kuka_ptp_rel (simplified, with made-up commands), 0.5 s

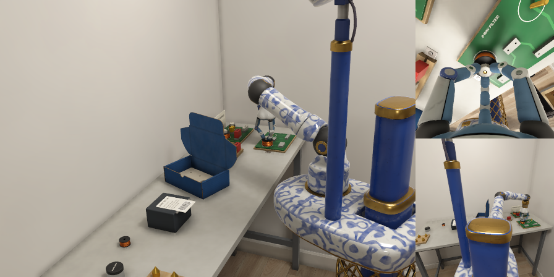R joints -5 66 -66 73 59 79 88, 563 -257 905, -2 2 -100, -83 -55 0, 19, tips 0 -17 146, 16 10 146, -14 9 146. Torso joints 528. Base. Camera -729 1224 1691, 70 -61 -37, -67 -74 -6

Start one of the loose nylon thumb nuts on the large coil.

PTP_REL {A1 -2.00, A2 3.13, A3 -5.85, A4 1.51, A5 6.54, A6 2.11, A7 55.59}
GRIP(3.8)
SET_index({index_x 0.4, index_y -1.0, index_z -0.9})
SET_middle({middle_x -0.6, middle_y -1.4, middle_z 0.0})
